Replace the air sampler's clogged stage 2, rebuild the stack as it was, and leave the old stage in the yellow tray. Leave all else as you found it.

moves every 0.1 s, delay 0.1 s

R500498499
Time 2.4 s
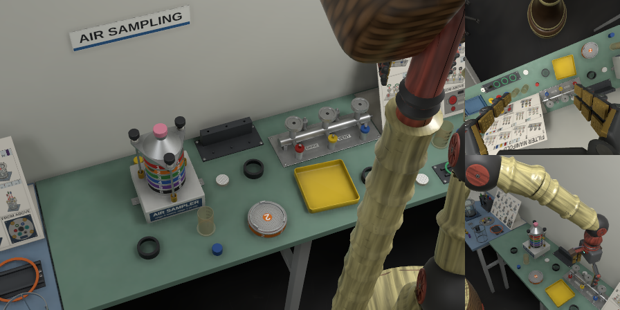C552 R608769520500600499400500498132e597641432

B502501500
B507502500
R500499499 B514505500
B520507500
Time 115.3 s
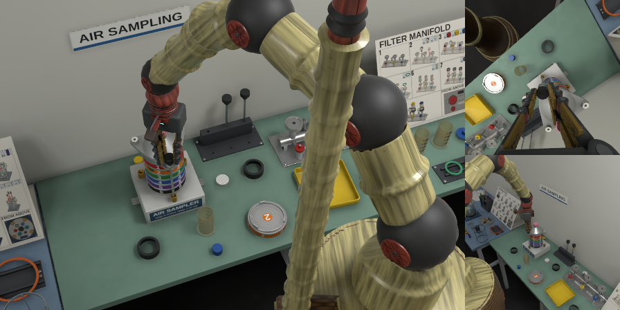C552 R461811496500600500401500516026e513663446

R502498498500445500500
R502498498501445500500
R502498498501445500500
R502498498500446500500
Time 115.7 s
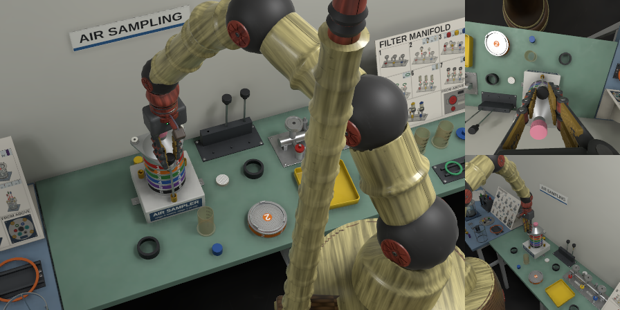C552 R461811496500600500419500442026e513663446

R502498498500446499500
R502498497501445499500
R502498497500445500500
R502498497501445500500
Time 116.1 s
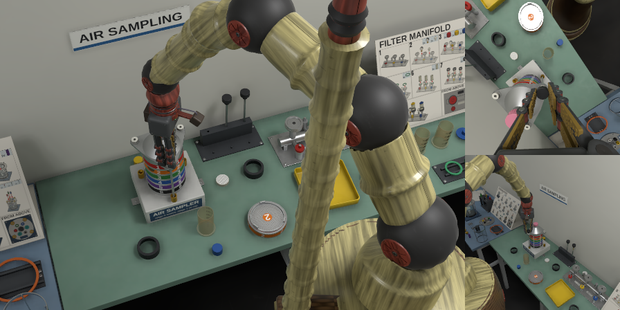C552 R461811496499600500482500402026e513663446

R502498497501445499500
R502498497501445499500
R502498497501446500500
R502498497500446500500
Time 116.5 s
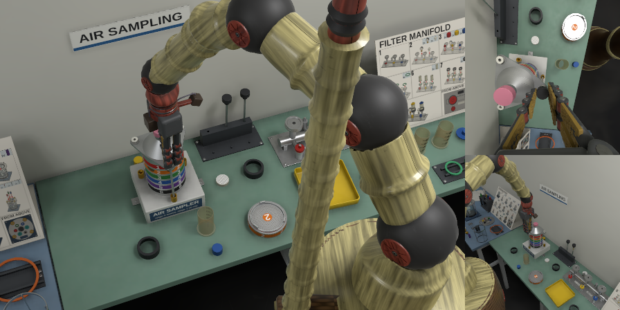C552 R461811496500600500557500418026e513663446

R502498497501445500500
R502498497501445500500
R502498497500445500500
R502498497500446500500
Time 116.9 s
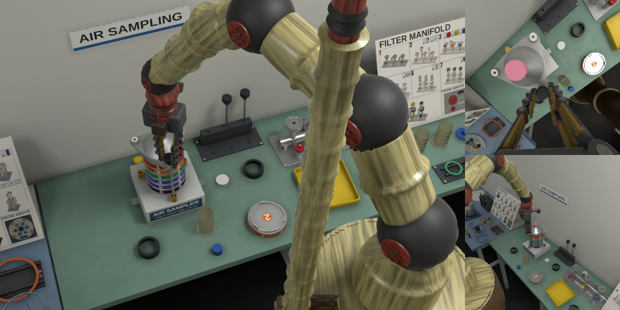C552 R461811496500600500598500481026e513663446

R502498497500446500500
R502498497500449500510
R503498497500467500508
R503498497500486500500
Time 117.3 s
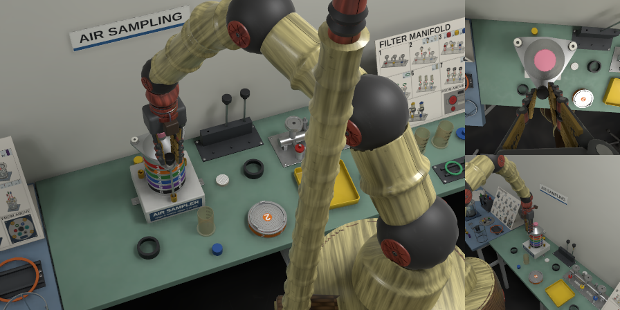C552 R461811496500600500586500551026e513663446

hold
R502498498
hold
hold
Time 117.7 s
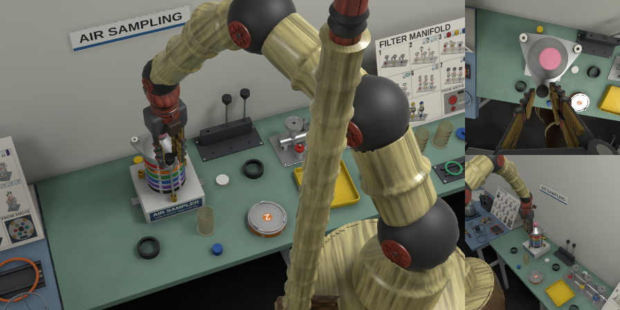C552 R462811495500600500583500555034e514663446

hold
hold
hold
hold
R501497498500522500500
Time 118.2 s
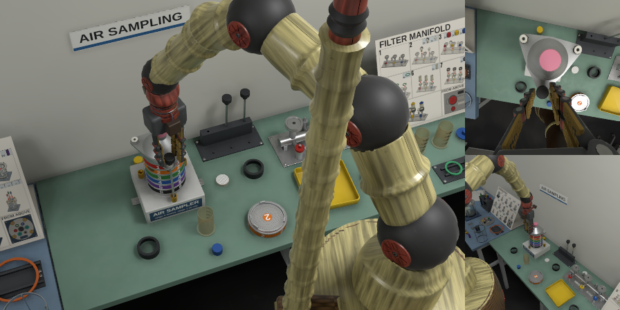C552 R461811496500600500583500555034e513663446

R501498499500543500500
R501498499500553500500
R501498499500554500500
R501498499500554500500
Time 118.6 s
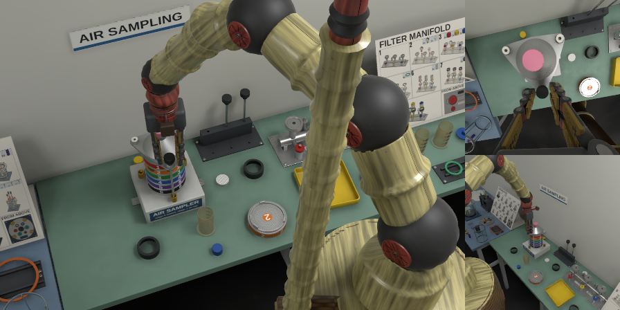C552 R461811496500600500600500510034e513663446

R501498499500554500500
R502498499500554500500
R501498499500554500500
R501498499500554501500
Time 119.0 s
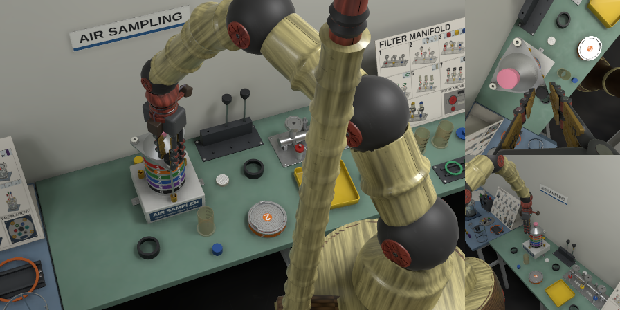C552 R461811496500600500578500437034e513663446

R501498499500554501500
R502498499500555500500
R501498499499554500500
R501498499500554500500
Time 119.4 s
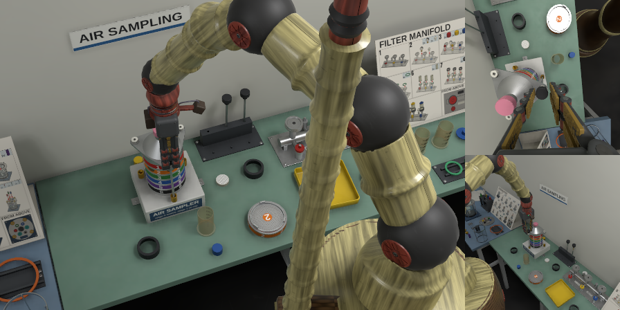C552 R462811496500600500510500401034e513663446

R501498499500554500500
R501498499500554500500
R501498499500554501500
R501498499500554501500
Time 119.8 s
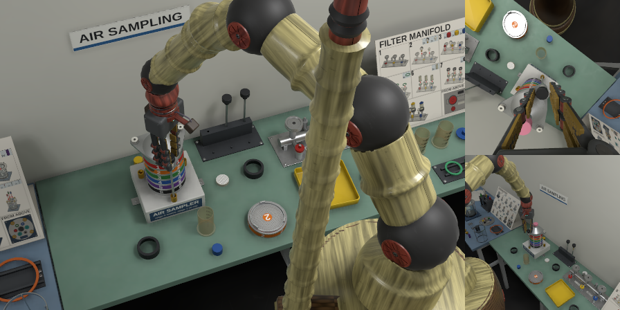C552 R461811496500600500430500428034e513663446

R501498499500554500500
R501498499499554500500
R501498499500554500500
R501498499500554500500
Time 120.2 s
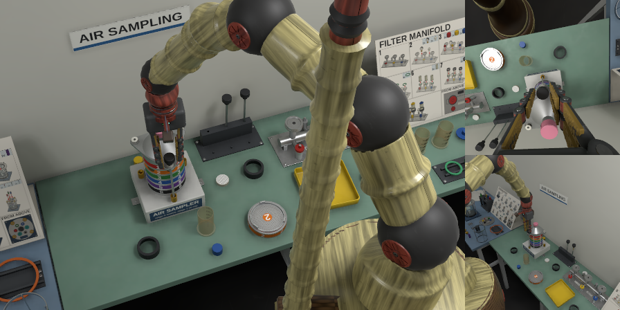C552 R461811496500600500401500488034e513664446

R501497499500554501500
R501498499500554501500
R501498499500554500500
R501498498500554500500
